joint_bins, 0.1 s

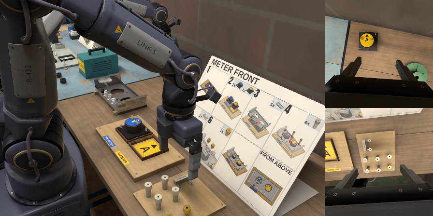R joints 17 4 4 120 -25 54 1, 335 -318 149, 0 0 -100, 0 -100 0, 110. L joints -2 51 -5 59 -22 53 13, 687 256 131, 31 4 -95, 11 -99 -1, 90. Torso joints 471. Base. Camera 15 -777 595, 45 74 -49, 85 -52 0

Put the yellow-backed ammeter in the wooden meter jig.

128 128 128 128 128 128 128 255 134 140 130 105 130 132 120 208 128 128 128 128
